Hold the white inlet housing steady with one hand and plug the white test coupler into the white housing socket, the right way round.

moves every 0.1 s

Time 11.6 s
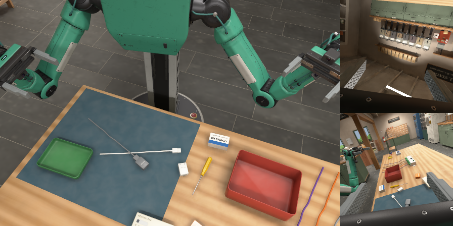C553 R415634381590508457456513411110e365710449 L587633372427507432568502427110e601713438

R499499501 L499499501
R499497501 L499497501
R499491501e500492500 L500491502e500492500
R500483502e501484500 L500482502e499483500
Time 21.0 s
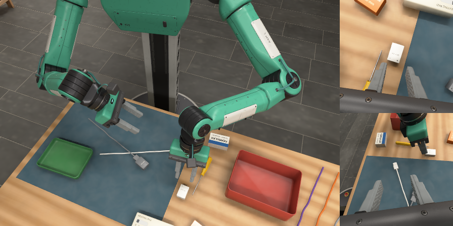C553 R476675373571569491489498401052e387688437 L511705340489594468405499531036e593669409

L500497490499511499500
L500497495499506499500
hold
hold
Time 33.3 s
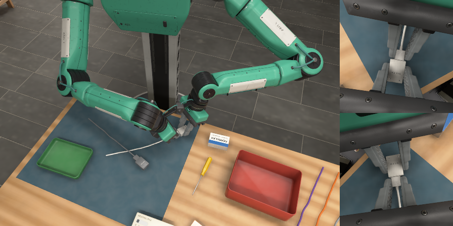C553 R505713388543587526550501414017e409687429 L512715391471594482449500586027e616665430

R500500501500500500519 L500501501500500500519
hold
hold
R499499501
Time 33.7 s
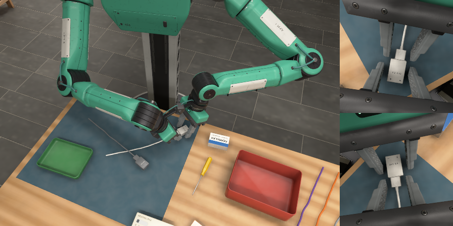C553 R505714388543587526550501414036e410687429 L512715391471594483449500586046e616665430

L499497501
R497494500 L500493502
R496488499 L501488503
R493478497 L504477504
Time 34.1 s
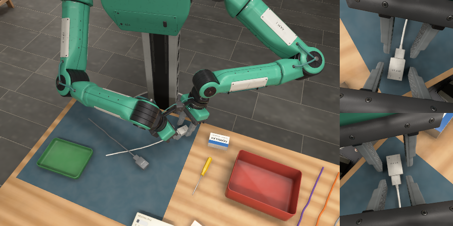C553 R504710388543587526550501414036e409686428 L513712392471594482449500586046e616664430

R490469496 L506467505
R488461495e497487489 L507460506
R487459495e498486488 L508458507
R489462495e495482486 L507461506
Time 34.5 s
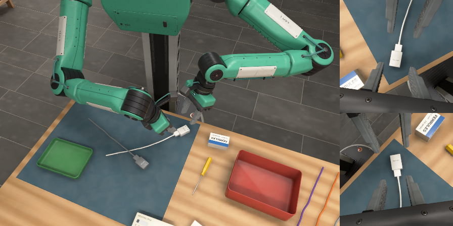C553 R499694385543587526550501414036e407681424 L516695394471594482449500586046e620656428

R491470496e489477484 L505469505
R495483498e491482489 L502482503
R497493500
hold
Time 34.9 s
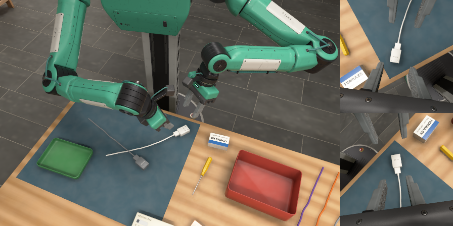C553 R498688384543587526550501414036e404674420 L517688395470594482449500586046e621652428

hold
hold
hold
hold
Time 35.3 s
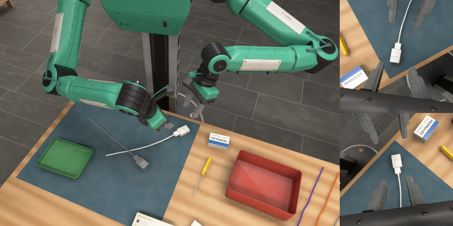C553 R498688384543587526550501414036e403675420 L517688394470594483449500586046e621652428

hold
hold
hold
hold
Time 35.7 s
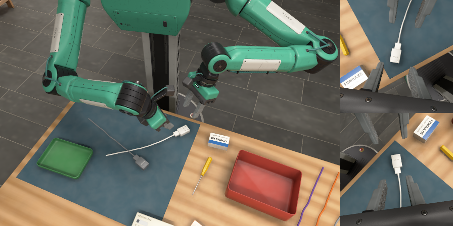C553 R498688384543587526550501414036e403675420 L517688394470594483449500586046e621652428

done
